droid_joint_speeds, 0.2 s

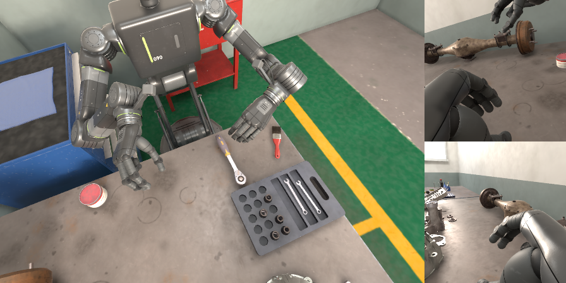R joints 58 30 -37 118 3 -91 87, 586 -170 305, 71 27 -66, 64 -63 43, 52, tips 15 13 124, 23 80 125, 6 80 125, -10 40 66, -22 39 60. L joints 49 31 -20 97 91 -77 -10, 496 103 213, -11 -54 -83, -57 72 -39, 35, tips 15 -22 124, 21 -72 125, 4 -72 125, -12 -73 122, -27 -75 109. Torso joints 279. Camera 826 -71 773, -49 13 -86, 38 92 -7

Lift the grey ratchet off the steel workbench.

[-0.06, 0.03, -0.19, 0.04, -0.12, -0.07, -0.16, 0.46, 0.000, 0.000, 0.000, 0.000, 0.000, 0.000, 0.000, 0.000, 0.000, 0.000, 0.000, 0.000, 0.000, 0.000, 0.000, 0.16, -0.11, -0.30, -0.25, -0.05, -0.27, -0.60, 0.63, 0.000, 0.000, 0.000, 0.000, 0.000, 0.000, 0.000, 0.000, 0.000, 0.000, 0.000, 0.000, 0.000, 0.000, 0.000, 0.000]
